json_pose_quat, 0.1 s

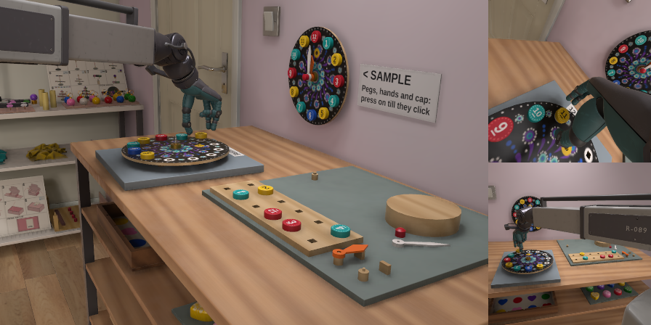R 774 371 79, 1 0 -100, 97 22 1, 60, tips 15 10 122, 24 85 123, 6 85 123, -8 32 78, -18 32 70. Base. Camera 137 -738 350, 55 79 -27, 82 -57 2
{"arm": {"position": [0.774, 0.371, 0.079], "rotation": [0.002, 0.623, 0.782, 0.004], "gripper": 0.060, "thumb": [0.015, 0.010, 0.122], "index": [0.024, 0.085, 0.123], "middle": [0.006, 0.085, 0.123], "ring": [-0.008, 0.032, 0.078], "little": [-0.018, 0.032, 0.070]}, "base": [0.000, 0.000, 0.000]}

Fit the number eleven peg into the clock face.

{"arm": {"position": [0.762, 0.371, 0.077], "rotation": [0.030, 0.651, 0.759, 0.010], "little": [-0.018, 0.032, 0.071]}}
